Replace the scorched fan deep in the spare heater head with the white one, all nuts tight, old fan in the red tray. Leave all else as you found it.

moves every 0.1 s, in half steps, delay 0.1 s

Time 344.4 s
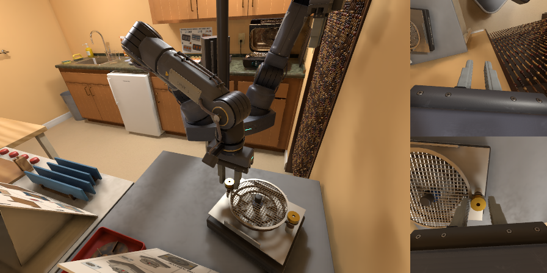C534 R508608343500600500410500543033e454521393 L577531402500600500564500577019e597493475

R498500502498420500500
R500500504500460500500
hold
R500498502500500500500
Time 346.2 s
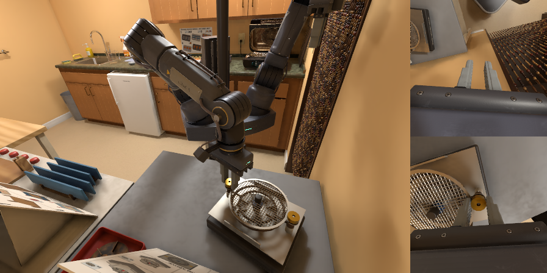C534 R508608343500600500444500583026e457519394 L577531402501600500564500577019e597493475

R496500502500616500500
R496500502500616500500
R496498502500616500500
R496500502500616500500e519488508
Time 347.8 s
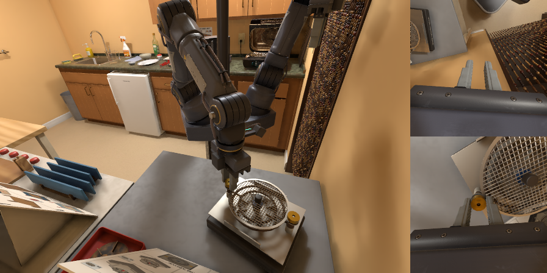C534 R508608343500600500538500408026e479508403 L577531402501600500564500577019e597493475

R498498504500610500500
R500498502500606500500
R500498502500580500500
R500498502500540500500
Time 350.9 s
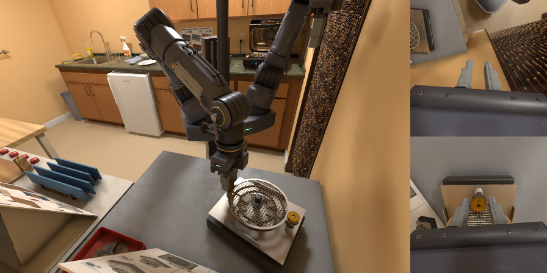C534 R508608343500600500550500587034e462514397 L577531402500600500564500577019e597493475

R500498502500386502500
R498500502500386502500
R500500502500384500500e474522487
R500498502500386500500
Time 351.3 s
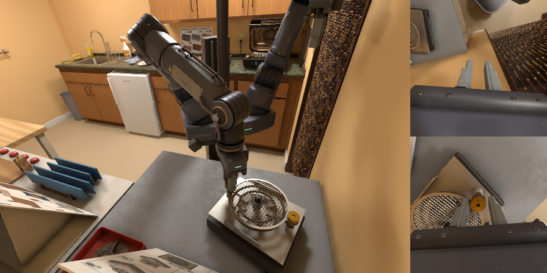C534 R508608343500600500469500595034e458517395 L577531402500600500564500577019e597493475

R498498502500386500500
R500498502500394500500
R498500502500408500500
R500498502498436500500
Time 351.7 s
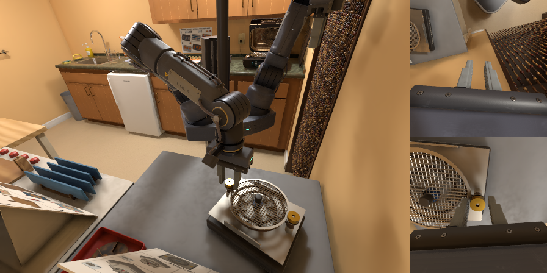C534 R508608343500600500410500543034e454522393 L577531402500600500564500577019e597493475

R500500502500468500500
R500498502
hold
R500498502498502500466
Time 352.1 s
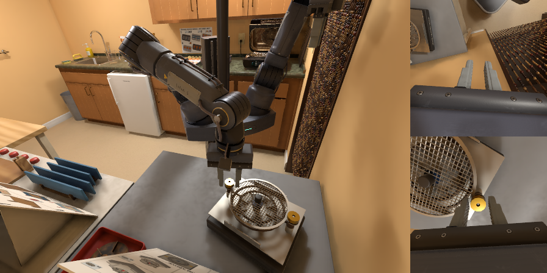C534 R508608343500600500401500515034e452523392 L577531402501600500564500577019e597493475

hold
R500498502500500500500
hold
hold
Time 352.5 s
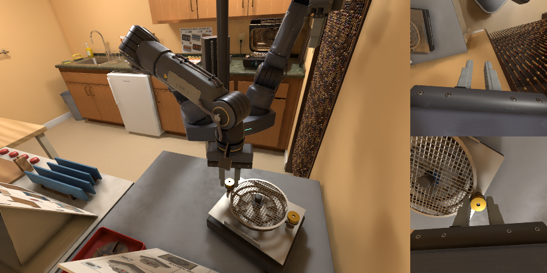C534 R508608343500600500401500515025e452523392 L577531402501600500564500577019e597493475

hold
R498500502500522500500
R498500502500562500500
R498500502500594500500
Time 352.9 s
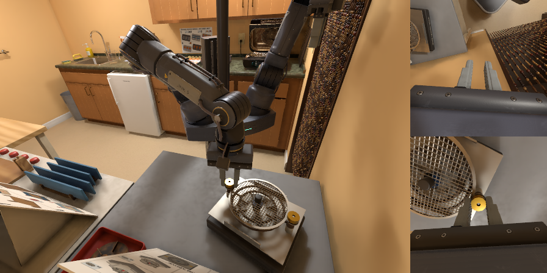C534 R508608343500600500403500526024e453522392 L577531402501600500564500577019e597493475

R498500502500610500500e513488507
R498500502500614500500
R496500502500614498500
R496500502500618498500
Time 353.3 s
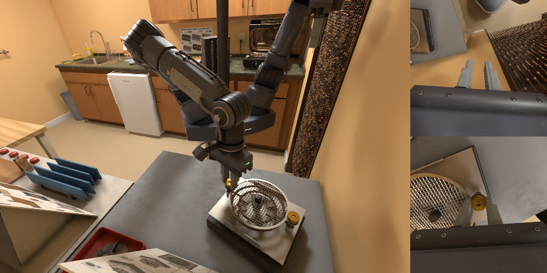C534 R508608343500600500450500586024e456520394 L577531402501600500564500577019e597493475

R496500502500616500500
R496500502500614500500
R496500502500614500500
R496500502500616500500
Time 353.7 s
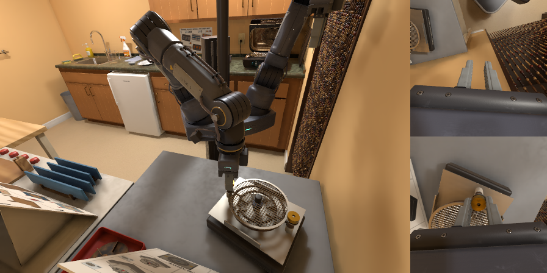C534 R508608343500600500531500595024e461516396 L577531402501600500564500577019e597493475

R496500504500616500500
R496500504500616500500
R496500504502616500500
R496500504502614500500
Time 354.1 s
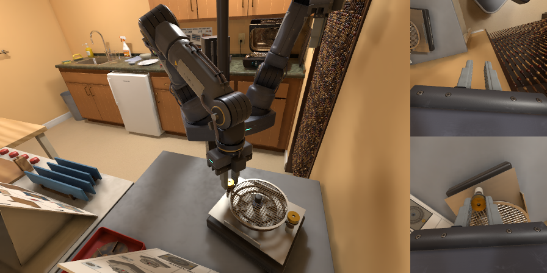C534 R508608343500600499591500541024e466512399 L577531402501600500564500577019e597493475

R496500504500616500500
R498500504500614500500e521492508
R498500504500616498500
R498500504500614498500
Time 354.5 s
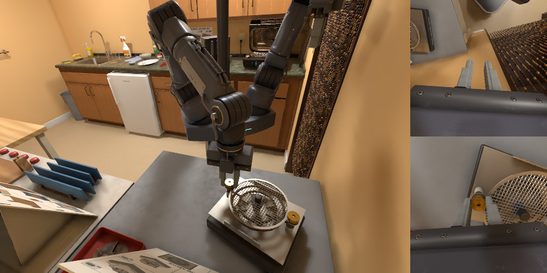C534 R508608343500600500592500460024e472510401 L577531402501600500564500577019e597493475

R498500504500614498500
R498500504500614500500
R498498504500614500500
R498498504500614500500
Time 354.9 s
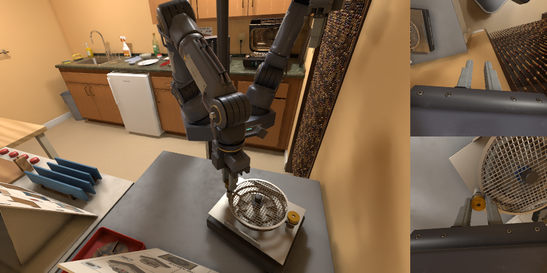C534 R508608343500600500532500405024e478508403 L577531402501600500564500577019e597493475

R498500504500610498500
R498498502500582498500
R498498502500542500500
R498498502500514500500
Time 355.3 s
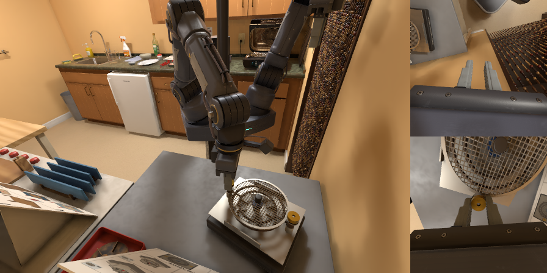C534 R508608343500600500468500405024e484507405 L577531402501600500564500577019e597493475

hold
hold
R500498502500502500514
hold
hold
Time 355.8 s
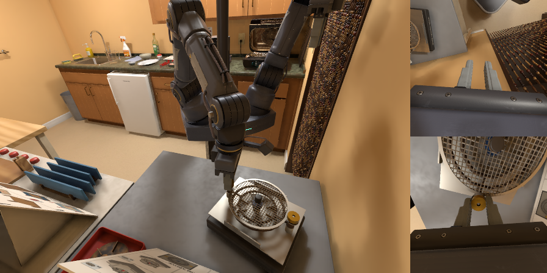C534 R508608343500600500466500406024e484507405 L577531402500600500564500577019e597493475

hold
R498500502
hold
R498486502
R498464502
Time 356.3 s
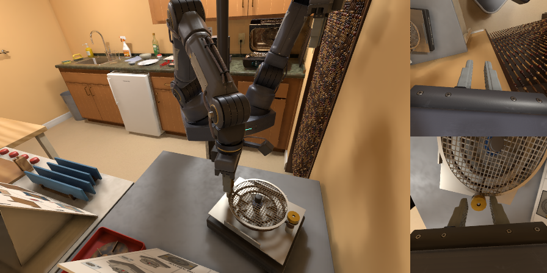C534 R508608343500600500465500406038e484507405 L577531402500600500564500577019e597493475

R499440508500488500500
R501422522500468500500
R501418542500452500500
R502432566500446502500
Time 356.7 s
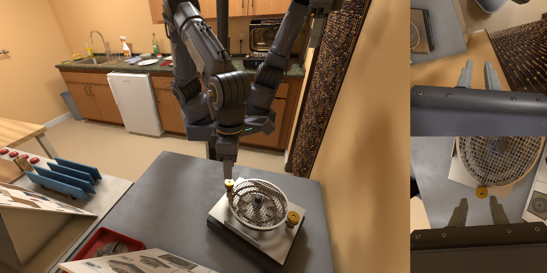C534 R508595346500600500479500402038e481503410 L577531402500600500564500577019e597493475

R502444584500444502500
R503452590500444500500
R501452593500442500500
R501456591502444500500
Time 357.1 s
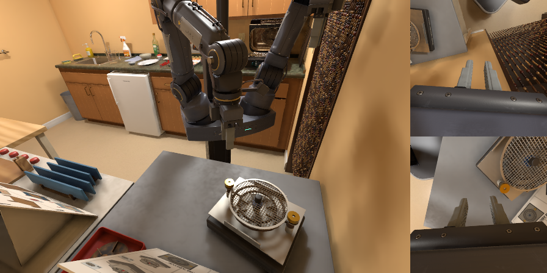C534 R508583363500600499521499402038e471496423 L577531402500600500564500577019e597493475

R500456589502444500500
R503456590502444502500
R501460580500444502500
R502468564500444500500
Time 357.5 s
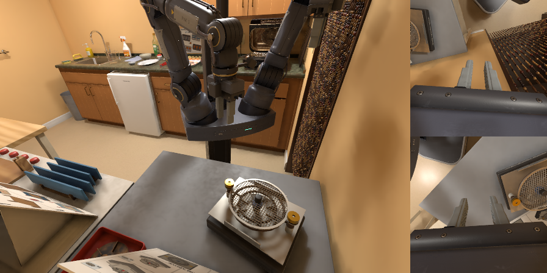C534 R509574381500600499558500419038e460492436 L577531402500600500564500577019e597493475

R500482538502458500500
R500492518502478500500
hold
hold
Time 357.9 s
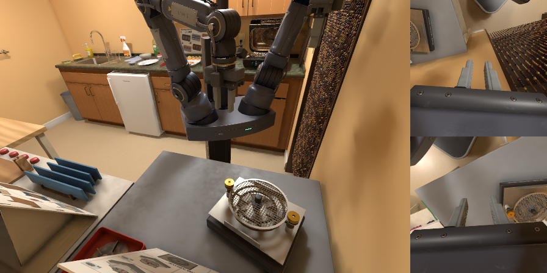C534 R509571388500600500577499436038e455492441 L577531402500600500564500577019e597493475

hold
hold
hold
hold
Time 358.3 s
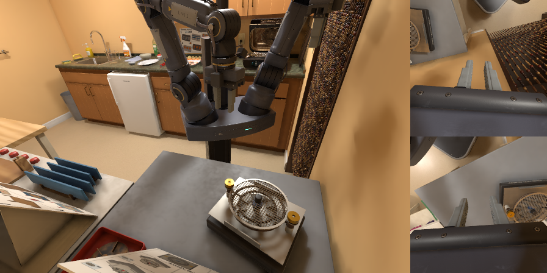C534 R509571388500600500577500436038e455492441 L577531402501600500564500577019e597493475

hold
hold
hold
hold
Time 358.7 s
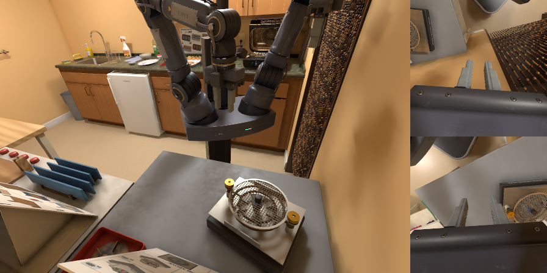C534 R509571388500600500577500436038e455492441 L577531402501600500564500577019e597493475

done
